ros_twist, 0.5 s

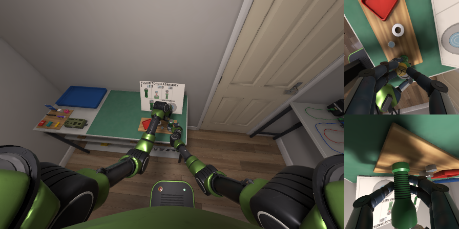R 623 23 55, 73 42 -54, -50 87 0, 24, tips 0 -21 145, 12 21 146, -12 19 146. L 628 52 153, 0 0 -100, 86 -51 0, 17, tips 0 18 145, 12 -15 146, -12 -16 147. Camera 107 1 959, 57 2 -82, 3 -100 0

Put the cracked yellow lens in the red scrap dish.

right_twist: {linear: {x: 0.000, y: 0.000, z: 0.000}, angular: {x: 0.00, y: 0.00, z: 0.00}}
right_gripper: {position: 0.009}
right_thumb: {thumb_x: 0.000, thumb_y: 0.000, thumb_z: 0.000}
right_index: {index_x: 0.000, index_y: 0.000, index_z: 0.000}
right_middle: {middle_x: 0.000, middle_y: 0.000, middle_z: 0.000}
left_twist: {linear: {x: 0.018, y: 0.200, z: -0.072}, angular: {x: 0.01, y: 0.00, z: 0.29}}
left_gripper: {position: 0.001}
left_thumb: {thumb_x: 0.000, thumb_y: -0.002, thumb_z: -0.001}
left_index: {index_x: 0.000, index_y: 0.002, index_z: 0.001}
left_middle: {middle_x: 0.000, middle_y: 0.003, middle_z: -0.002}
